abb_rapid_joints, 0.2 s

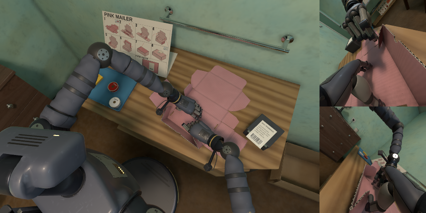R joints 34 56 -51 107 120 -45 -81, 440 -109 68, 17 49 -85, -6 87 49, 29, tips 15 16 107, 16 78 108, 6 44 74, -10 40 66, -21 39 60. L joints 103 8 -141 89 -32 6 124, 527 -36 14, 16 0 -99, -14 99 -2, 96, tips 15 14 122, 21 -106 124, 4 -109 125, -13 -107 122, -28 -104 102. Torso joints 626. Base. Camera 202 -248 945, 26 35 -90, 61 -78 -12
T_ROB_R: MoveAbsJ [33.6,55.9,-51.4,107.3,120.1,-45.5,-80.7], vmax, fine, tool0;
T_ROB_R: g_MoveTo 29.3;
T_ROB_R: Set_thumb [15.5,16.4,106.7];
T_ROB_R: Set_index [15.9,77.7,107.8];
T_ROB_R: Set_middle [6.1,43.7,74.3];
T_ROB_R: Set_ring [-9.9,40.4,66.1];
T_ROB_R: Set_little [-21.0,39.4,59.5];
T_ROB_L: MoveAbsJ [103.0,8.3,-140.6,88.8,-31.5,5.6,123.7], vmax, fine, tool0;
T_ROB_L: g_MoveTo 96.0;
T_ROB_L: Set_thumb [15.1,13.9,121.6];
T_ROB_L: Set_index [21.2,-106.3,123.7];
T_ROB_L: Set_middle [3.6,-109.0,125.3];
T_ROB_L: Set_ring [-12.8,-106.8,121.8];
T_ROB_L: Set_little [-28.2,-104.3,102.2];
Set_torso [625.7];
Set_base [0.0,0.0,0.0];

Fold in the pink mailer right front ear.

T_ROB_R: MoveAbsJ [33.9,55.4,-51.3,106.3,120.4,-46.1,-81.0], vmax, fine, tool0;
T_ROB_R: g_MoveTo 29.8;
T_ROB_R: Set_thumb [15.6,16.1,107.2];
T_ROB_R: Set_index [15.5,77.7,107.7];
T_ROB_R: Set_middle [6.2,43.7,74.7];
T_ROB_R: Set_ring [-9.9,40.5,66.3];
T_ROB_R: Set_little [-21.5,39.4,59.9];
T_ROB_L: MoveAbsJ [99.5,9.1,-139.3,86.6,-32.4,6.6,122.2], vmax, fine, tool0;
T_ROB_L: g_MoveTo 91.6;
T_ROB_L: Set_thumb [17.5,8.2,122.9];
T_ROB_L: Set_index [21.1,-106.6,124.6];
T_ROB_L: Set_middle [3.6,-111.0,125.3];
T_ROB_L: Set_ring [-12.5,-106.2,121.6];
T_ROB_L: Set_little [-28.0,-103.7,102.6];
Set_torso [624.5];
